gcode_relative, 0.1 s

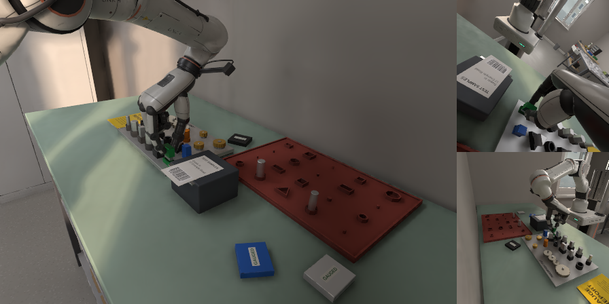R 570 277 66, -1 0 -100, -100 3 1, 2, tips 22 49 176, 23 81 177, 9 65 89, -14 61 80, -31 59 72. Base. Camera 278 -319 394, 57 68 -46, 78 -63 3

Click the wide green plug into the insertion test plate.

G91 G1 X0.1 Y-0.3 Z-2.7 A0.0 B0.0 C0.0 S0.0
